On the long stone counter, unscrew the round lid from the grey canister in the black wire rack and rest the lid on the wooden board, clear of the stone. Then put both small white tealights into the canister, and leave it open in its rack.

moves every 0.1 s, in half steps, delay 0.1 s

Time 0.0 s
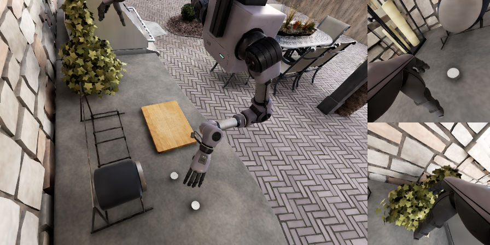C548 R421595496495600496401495510096t515488623i526605624m505606625r484606622l460602603e496519559 L537694342489599495533509594096t515512623i526395624m505394625r484394622l460398603e622645408

hold
B501501505
B503502518
B505505535
B508507550
B510509560
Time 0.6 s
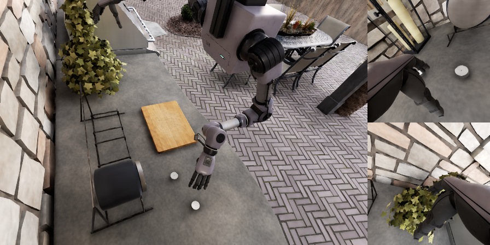C548 R418595484495600495400495503096t515488623i526605624m505606625r484606622l460602603e490519553 L544694338489599494527509596096t515512623i526395624m505394625r484394622l460398603e623645410

B510510567
B510510566
B509508560
B508507550
B505505535
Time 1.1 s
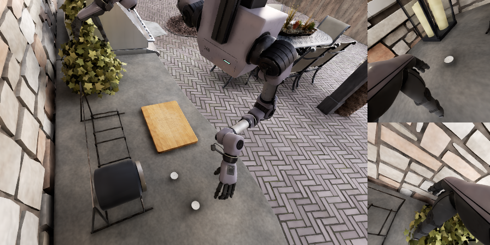C548 R413595440496600494402495480096t515488623i526605624m505606625r484606622l460602603e466518525 L570694329491599492503509600096t515512623i526395624m505394625r484394622l460398603e630644417

B503503519
hold
hold
hold
hold
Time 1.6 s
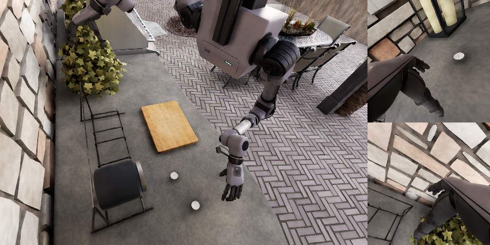C548 R413595431496600494403495475096t515488623i526605624m505606625r484606622l460602603e461519516 L575694327491599491499509600096t515512623i526395624m505394625r484394622l460398603e632645419

hold
R493510495497498509500 L500498498490510489500
R490522485491496520500 L499496494479522479500
R496528476482494525500 L495494495473532470500
R507526465471490525500 L489490496468538464500
R522518458461482522500 L481488495468540462500
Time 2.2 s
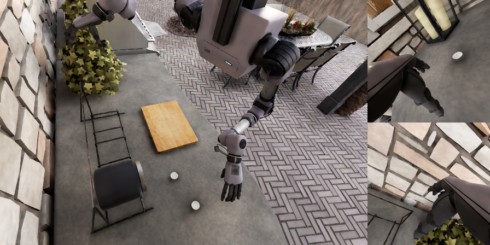C548 R412599428485598487405482473096t515488623i526605624m505606625r484606622l460602603e456528519 L575693326503598479515520597096t515512623i526395624m505394625r484394622l460398603e630644422

R540510455452476519500 L475486496468542462500
R554498459450474516500 L471482496470542464500
R565488464448472516500 L465482499470542462500
R571476473448470516500 L462484500470542464500
R580468478448466518500 L456482501470542462500
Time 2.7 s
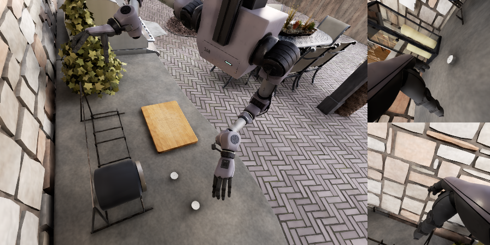C548 R422599416476580445417454469096t515488623i526605624m505606625r484606622l460602603e454561531 L569688324522582447559533574096t515512623i526395624m505394625r484394622l460398603e626644427

R585466485451466524500 L454482501470542462500
R580466492458468529500 L450482504473542466500
R570476493468472529500 L458486504477536471500
R556488494478478528500e547584501 L466490503482528476500
R543496493486484524500e551590488 L468492503483524480500
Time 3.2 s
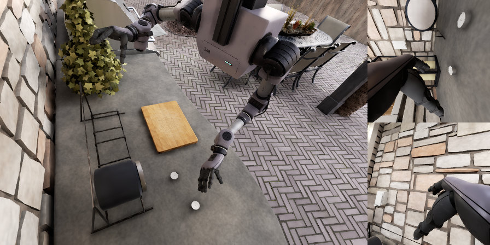C548 R444590411482547413440425472096t515488623i526605624m505606625r484606622l460602603e468598539 L557683324520556420590522538096t515512623i526395624m505394625r484394622l460398603e625645427

R541498490488484526500e566620472 L470492503485522482500
R540506482490486528500e553596466 L474492502485522482500
R531516475496490527500e528558469 L472492504485520484500
R522526472504492526500e538570458 L471494507485520484500
R521530468506492525500e576610426 L470494505485520482500
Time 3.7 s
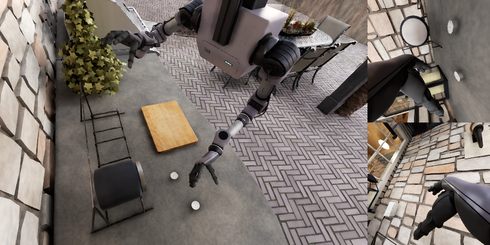C548 R454590407482533407464410474096t515488623i526605624m505606625r484606622l460602603e481620534 L548680325511540409598508516096t515512623i526395624m505394625r484394622l460398603e624646425

R520544446508492529500e581618395 L462492506478528475500
R513562423515492532500e568600372 L449492510473536468500
R502572409523492529500e550576367 L439492513468542462500
R494570410525492520500 L441492513466542465500
R490572408526492514500 L443496513466542465500
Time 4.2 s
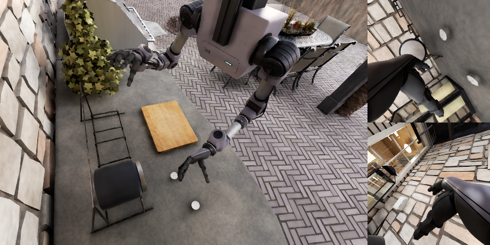C548 R458604391479539410491408462096t515488623i526605624m505606625r484606622l460602603e500647504 L535677327492518402598482489096t515512623i526395624m505394625r484394622l460398603e621647422

R488568407528490508500 L445498512466540465500
R489566403529488506500 L445498512464540463500
R489564403531488503500 L445498512464540463500
R493560402531488501500 L449498510464540465500
R496558397532486499500 L451500508464540463500
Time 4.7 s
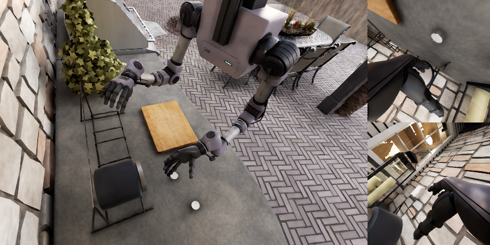C548 R456623365482558421503420440096t515488623i526605624m505606625r484606622l460602603e503652473 L519676331459495409576444469096t515512623i526395624m505394625r484394622l460398603e618650416

R501554401532484499500 L452500505462540463500
R504548406532484499500 L456502503462538463500
R504542419532486497500 L460502500464536465500
R505538424532486497500 L463500498467534467500
R505532439528488498500 L469500495469530470500
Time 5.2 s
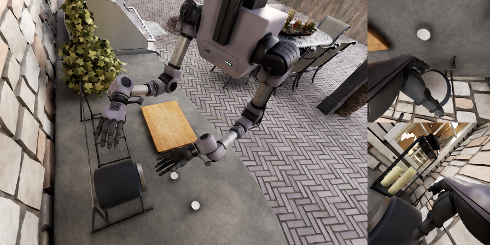C548 R458638340493579439513440421096t515488623i526605624m505606625r484606622l460602603e498645446 L505676333427486433540412474096t515512623i526395624m505394625r484394622l460398603e613652407

R506526448524490500500 L475500494471526472500
R506520459520492501500 L481500493478520477500
R505514469518492499500 L485500494483516482500
R504508483 L487500496485514484500
L491500495488510488500
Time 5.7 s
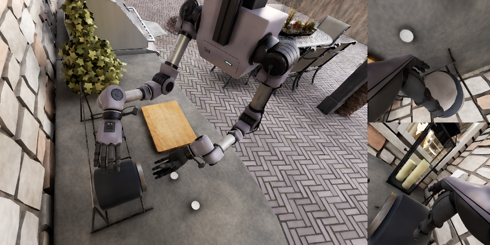C548 R460645327499591458521459411096t515488623i526605624m505606625r484606622l460602603e493635432 L498676333411492454514401491096t515512623i526395624m505394625r484394622l460398603e608654400

L495500497493506493500
hold
hold
hold
hold
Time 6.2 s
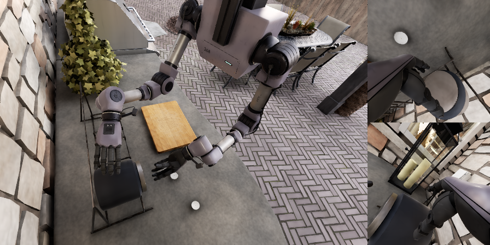C548 R460646327499591459521460411096t515488623i526605624m505606625r484606622l460602603e493635431 L497676332409495459507400496096t515512623i526395624m505394625r484394622l460398603e607654398

Lt500503499i501495498m500498499
Lt500512495i501491495m500490495r499495497l500498499
Lt500519490i502478485m500482489r499490494l499494496
Lt500521486i503478483m500482487r498482488l497486489
Lt500514489i502484485m500484487r498482486l496481482
Lm500490490
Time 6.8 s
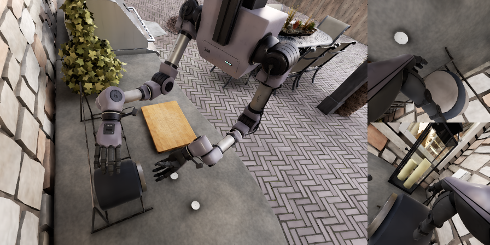C548 R460646327499591459521460411096t515488623i526605624m505606625r484606622l460602603e493635431 L497676332409495459507400496096t515531613i528375612m505377615r483383615l459392599e607654398

Lt500503497r499493494
Lr499495495l499496495
R500504498 L498500498
R497526492 L478498491504500501500r500498498l499497496
R496548486 L457496484507500503500l499497496
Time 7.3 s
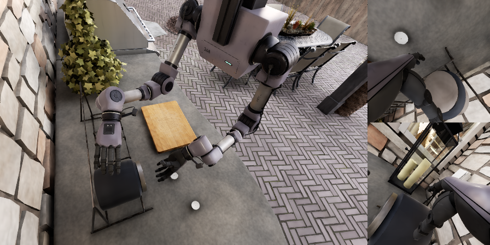C548 R460646327499591459521460411096t515488623i526605624m505606625r484606622l460602603e493635431 L497676332409495459507400496096t515537607i529368605m505367605r481368602l456379587e607654398

R494556485 L446494480507500503500l499497496
R494556487 L448496480505500503500l499497496
R497548490 L459498482502500502500
R499542496 L465500485502500500500
R500534500 L474500488
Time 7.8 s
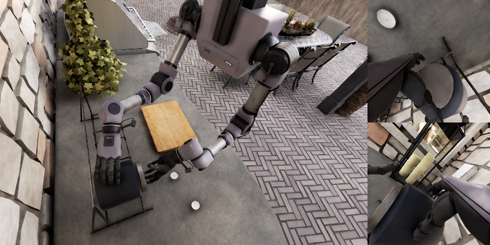C548 R458660323499591459521460411096t515488623i526605624m505606625r484606622l460602603e492634431 L484675327409494459510401492096t515537607i529368605m505367605r481367601l455375581e595654392

R500530500 L478500491
R502520500t501504501 L489500494
Rt502506503
R504514501t502508503i500497501m500496501
Rt502509503i500496501 L502500502
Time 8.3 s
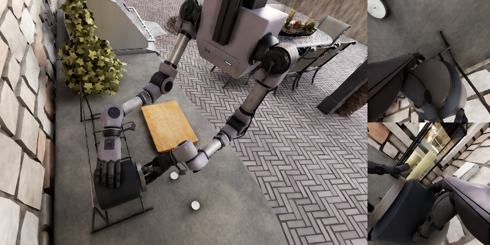C548 R458664323499591458521459411096t514483621i526608623m505609624r484608621l460602603e492635431 L479675325409495459510401491096t515537607i529368605m505367605r481367601l455374581e590653390

Rt502510504i500495502m500495502r500498501
Rt503510504m500494502
Rt503511504i499494502
Rt503512504i499494502m500493501r500497501 L502502502
Rt503513504i499493502m500492501
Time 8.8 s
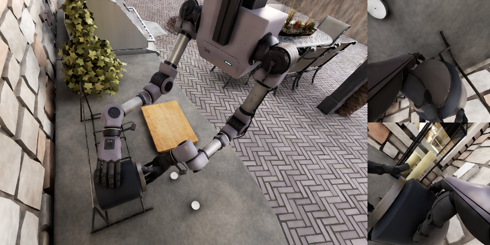C548 R458664323499591458521459411096t514483621i526608623m505609625r484608622l460602603e492635431 L479675325409495459510401491096t515537607i529368605m505367605r481367601l455374581e590653390

Rt503514505
Rt503515505i499493503m500492502 L502500500
Rt503516505i499492503m500491502r500497500
Rt504517505 Lt500499501i499504504m500503504r500503504l501503504
Rt504517505i499491503 L502500500498500498500t500497502i499506505m500505505r501505505l501504506
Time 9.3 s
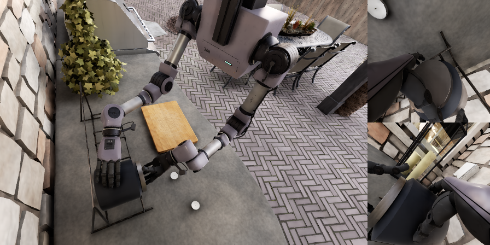C548 R458664323499591458521459411096t514484621i526608624m505609625r484607621l460602603e492635431 L480675325409495459510401491096t515537607i529368605m505367605r481367602l455375581e590654390

Rt504518505m500490502r500497501 Li499506505r501505505l501504505
R504516499t504519505i499491503 L500500500498500498500t500496502i499506505m500505505r501506505l501504505
Rt504520505m500489502 L500500500496500499500t500495503m500505504r501505504l501505506
R504516501t504521506i499490503r500497501 Lt500496504i499505504m500505504r501506504l501505505
R504518501t504522506m500489502 L502500502498500498500t500496505i500500499m500506504r501505504l501505505
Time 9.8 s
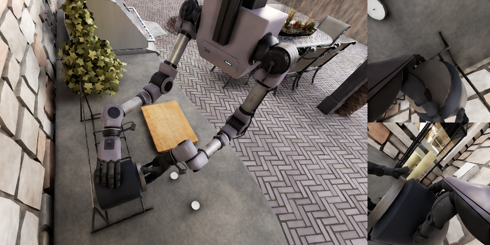C548 R458664323499591458522459411096t515483621i526607624m505608625r484607621l460602603e492634431 L479675325409495459509401494096t515532611i528376612m505375613r482376610l457383591e590653391

Rt504523506m500488502 L502500500498500498500t500496504i500499499m500501500r500505504l501505504
Rt504524506i499489503 L500500500496500499500t500495503m500500499r500504503l501505504
Rt504524506m500487502 Lt500496502r501505504l501505504
L502500502498500498500r500505503l501504503
Ri499488504r500496501 L504500499498500498500r500501500l501505503
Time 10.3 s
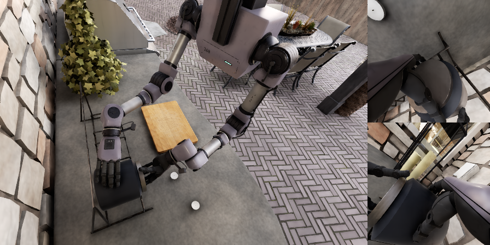C548 R458664323499591458522459411096t515484622i526607624m505608625r484607621l460602603e492635431 L479675325409495459507400496096t515526616i528375611m505375613r483383616l459391598e590654391

Rm500486502 L502500500496500499500r500500499l501505503
Rt504524506i499487504 Lt500498502i500502501r500498498l499495496
L502500500498500498500t499491505i500507504m500504502r500499499l498491494
Ri499487504m500485502 L502500500498500498500t499481508i499512506m500507503r500501501
R504518501504502499500t504525506r500497502 L502500500504500501500t499478507i500512505m500507502r500503501
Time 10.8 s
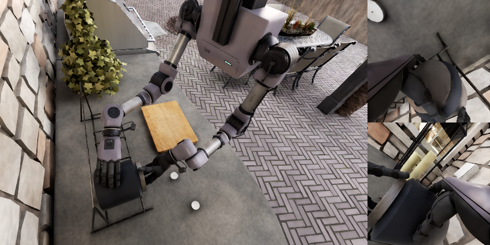C548 R458663323499591458522459412096t515484621i526607624m505608625r484606621l460602603e492635431 L479675325409495459506400499096t515521619i528377612m505377614r483382614l458387596e590654392

Ri499487504 L502500500515500508500i499514506m500509503r500503501
Ri499486504m500485502 L502500498530500514500t501472505i499520510m500516507r500503501l501504503
Rm500485502 L502500500547500519500t504472505i499520510l502507505
Rt504526506m500485502r500497500 L498498502556500524500i499518508l502507505
L496496503559500527500t508474505i499518507r500504502
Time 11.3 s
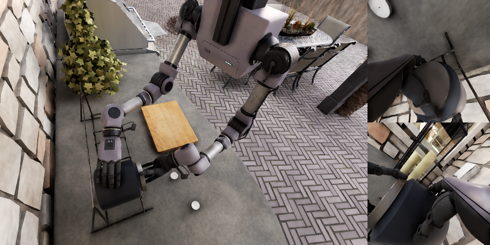C548 R458663323499591459522460411096t514483621i526606624m505607625r484606623l460602603e492635431 L481676324409496458516404475096t511516620i528380615m505378616r483382614l459392599e591653388

R503520504t504527506 L498496500559500529500
Rt505528506 L500496500561498529500m499515505r499504502
Rm500484501 L500496498559498529500t502475505i499518508m499515505r499504502
Rt505529507 L501496496557498528500
L501498496555498528500t498475504r499505502
